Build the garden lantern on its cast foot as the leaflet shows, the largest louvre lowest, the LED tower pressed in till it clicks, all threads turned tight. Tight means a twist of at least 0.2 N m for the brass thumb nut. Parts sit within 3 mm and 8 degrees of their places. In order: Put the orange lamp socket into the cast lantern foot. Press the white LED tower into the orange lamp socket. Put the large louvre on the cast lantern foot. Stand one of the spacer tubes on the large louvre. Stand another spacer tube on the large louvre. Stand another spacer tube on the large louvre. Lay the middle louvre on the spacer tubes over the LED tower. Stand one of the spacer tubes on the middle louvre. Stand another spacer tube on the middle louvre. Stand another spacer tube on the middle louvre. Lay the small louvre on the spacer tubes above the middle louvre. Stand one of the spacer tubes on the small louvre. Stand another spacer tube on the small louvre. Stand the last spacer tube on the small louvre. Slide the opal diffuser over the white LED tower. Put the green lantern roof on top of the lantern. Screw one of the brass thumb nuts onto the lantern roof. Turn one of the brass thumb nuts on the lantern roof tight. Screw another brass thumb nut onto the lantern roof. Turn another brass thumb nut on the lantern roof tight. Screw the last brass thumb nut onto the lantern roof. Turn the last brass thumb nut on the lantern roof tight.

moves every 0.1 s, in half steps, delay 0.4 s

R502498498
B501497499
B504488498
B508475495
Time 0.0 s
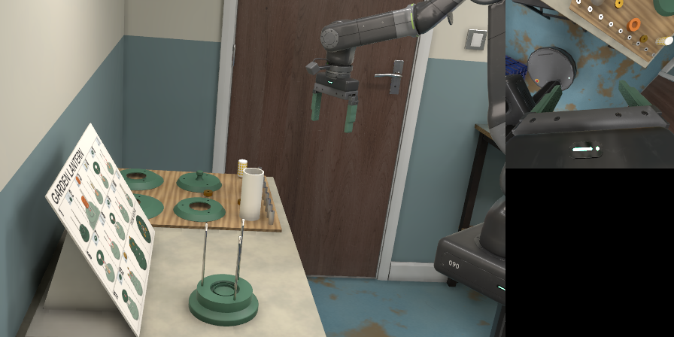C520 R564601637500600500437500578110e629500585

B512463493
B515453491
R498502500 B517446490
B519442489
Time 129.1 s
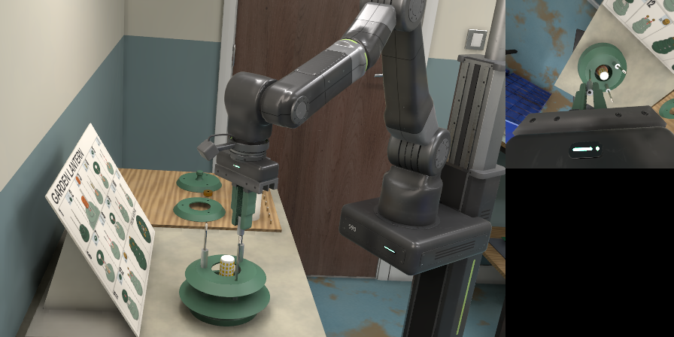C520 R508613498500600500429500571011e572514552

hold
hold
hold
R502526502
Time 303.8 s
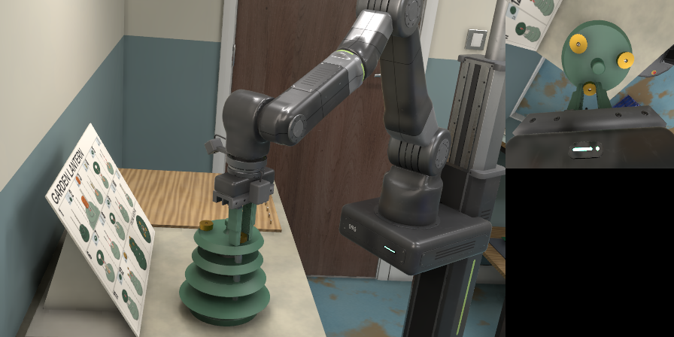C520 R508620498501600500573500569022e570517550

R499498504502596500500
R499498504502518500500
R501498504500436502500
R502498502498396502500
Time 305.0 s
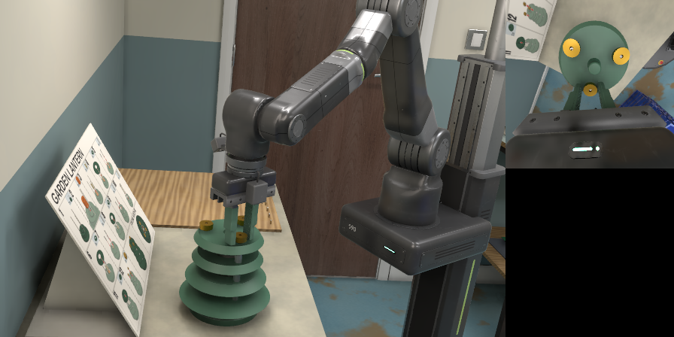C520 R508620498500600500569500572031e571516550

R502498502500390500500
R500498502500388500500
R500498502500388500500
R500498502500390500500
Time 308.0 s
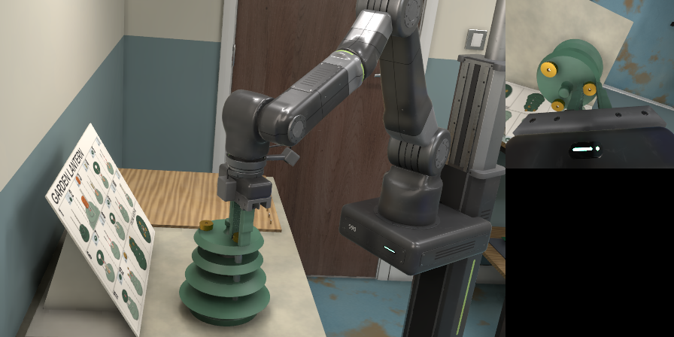C520 R508620498500600500541500409022e570517550

R500498502500612500500
R500498502500610500500
R500498500500610500500
R500498500500612500500
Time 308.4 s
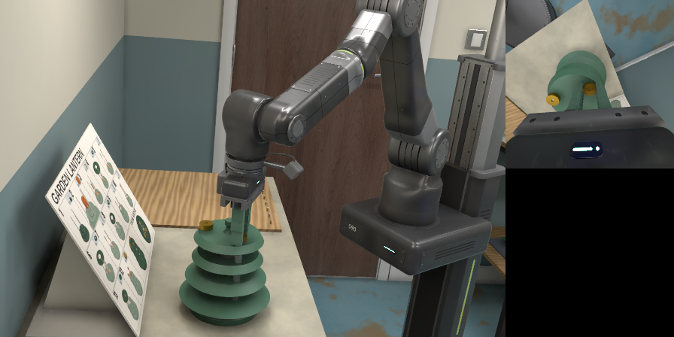C520 R508620498500600500461500408022e570517550

R500498500500612500500
R500496500500610500500
R500496500500610500500
R498496500500612500500
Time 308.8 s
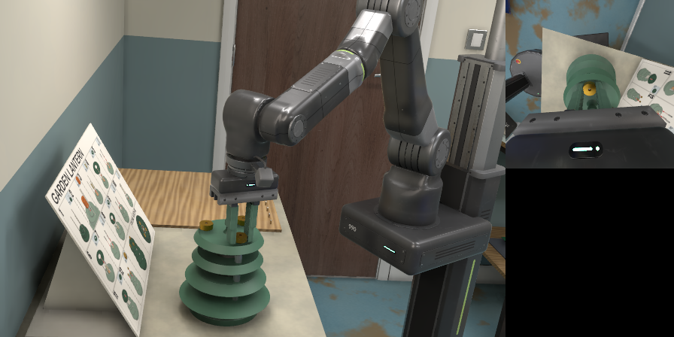C520 R508620498500600500405500468022e571516550

R498496500500612500500
R498496500500610500500
R498496500500610500500
R498496500500612502500
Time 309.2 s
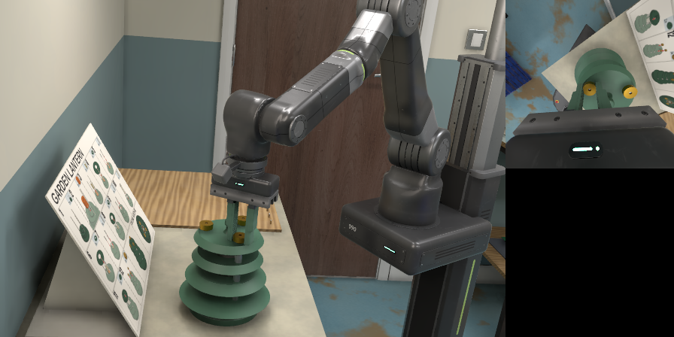C520 R508620498500600500413500548022e571516550

R498496500500612502500
R498496502500610502500
R496496503500610502500
R496496503500610502500
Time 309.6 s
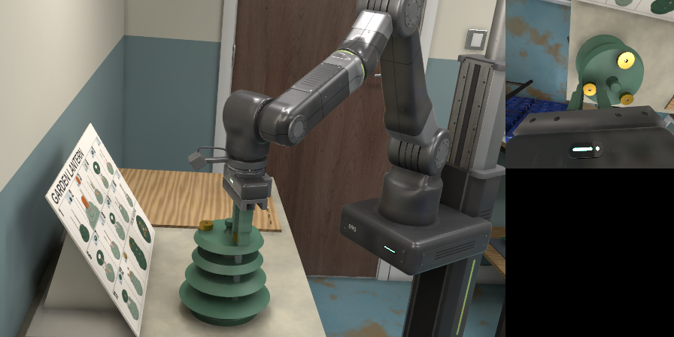C520 R508620498501600500477500597022e570517550

R498496502500612502500
R498496502500612502500
R498496502500610502500
R499496504500610502510
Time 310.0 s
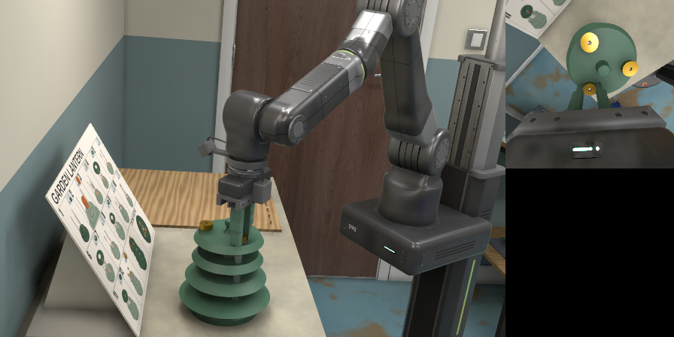C520 R508620498501600500557500582022e570517550

R499496504500612500509
R499496504500596500500
R499496504502518502500
R501496504502434502500
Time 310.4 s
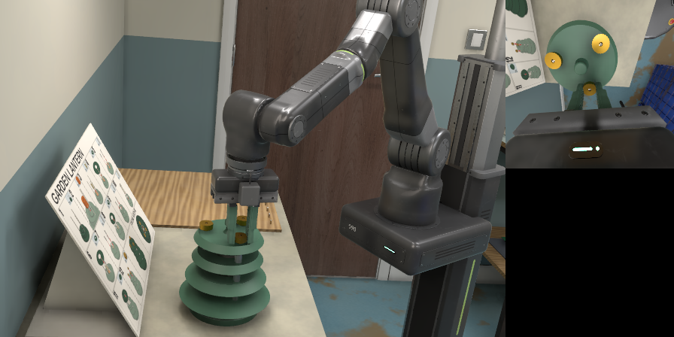C520 R508620498500600500599500513022e571517550

R502498502500396500500
R500498502500390500500
R500498502500388500500
R502500502500388500500
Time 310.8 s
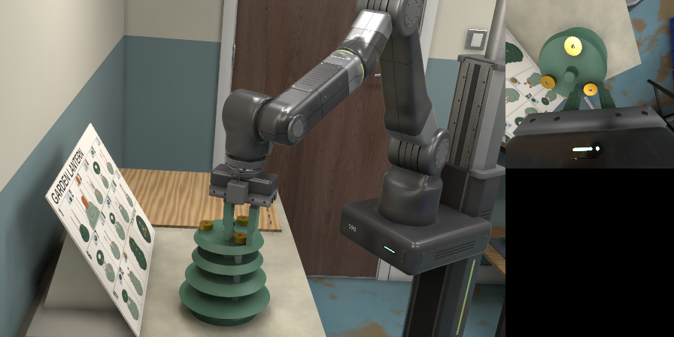C520 R508620498500600500597500477031e570517550

R502500502500388498500
R500498502500390498500
R500498502500390500500
R500498502500388500500
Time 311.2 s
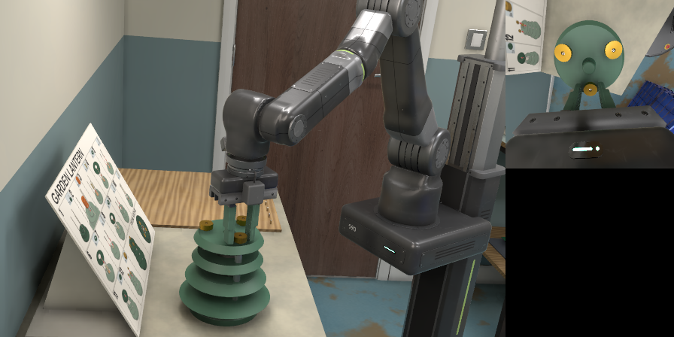C520 R508620498500600500582500557031e571516550

R502498502500388500500
R500498502500390500500
R500498502500390500500
R500498502500388500500
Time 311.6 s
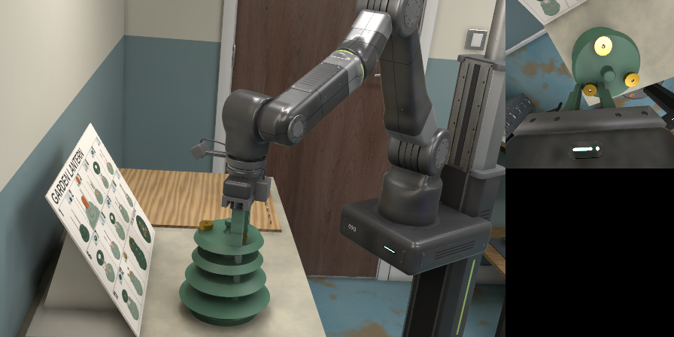C520 R508620498500600500513500599031e570517550

R502500502500388500500
R502500502500388500500
R502498502500388500500
R500498502500390500500
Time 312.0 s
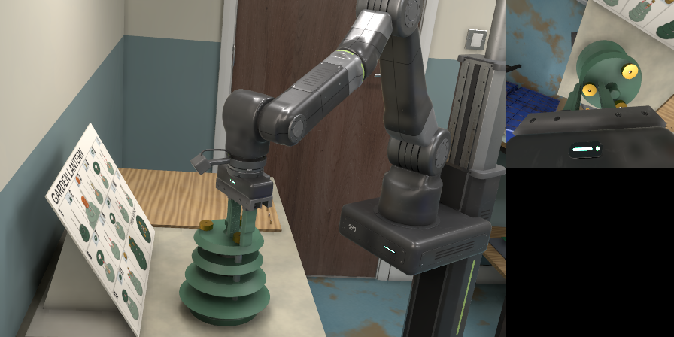C520 R508620498500600500435500576031e571517550

R500498502500390500500
R500498502500388500500
R501498504500388500500
R503498504500390500500
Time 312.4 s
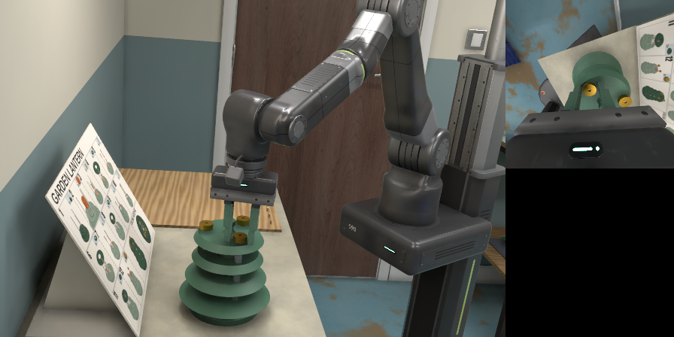C520 R508620498500600500400500502031e571517550

R502498502500390500500
R500498500500388500500
R500500502500388500500
R500500502500390500500
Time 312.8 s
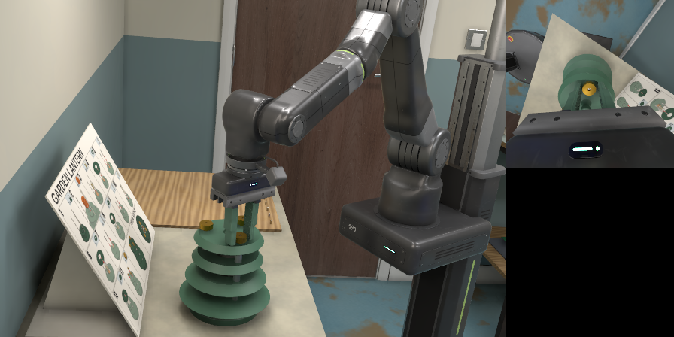C520 R508620498500600500431500427031e571517550

R502498502500390500500
R502498502500396500469
R500498502500436500500
R500498502
